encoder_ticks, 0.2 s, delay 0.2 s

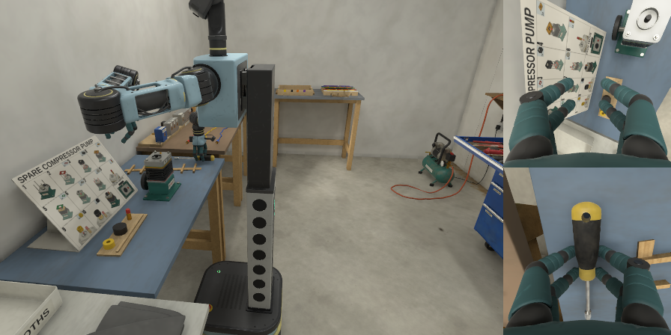R joints 48 84 -102 116 55 -46 -44, 266 -371 28, -1 0 -100, -1 100 0, 24, tips 19 -20 130, 19 20 131, -19 18 130, -19 -18 131. L joints 81 59 -78 138 -109 86 -93, 404 146 325, 36 -10 -93, -92 -18 -34, 37, tips 18 26 131, 19 -26 131, -19 -26 131, -19 26 131. Torso joints 826. Base. Camera -204 1111 667, 11 -90 -42, -99 -12 0
2593,3005,885,3367,2671,1525,1552,24,19,-20,130,19,20,131,-19,18,130,-19,-18,131,2972,2724,1166,3616,811,3031,989,37,18,26,131,19,-26,131,-19,-26,131,-19,26,131,826,0,0,2048

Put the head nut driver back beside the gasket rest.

2586,2993,882,3355,2661,1533,1563,10,19,0,123,19,-10,116,-19,-8,117,-19,9,117,2972,2725,1166,3617,811,3031,990,37,19,26,131,19,-27,132,-19,-26,131,-19,27,131,826,0,0,2048
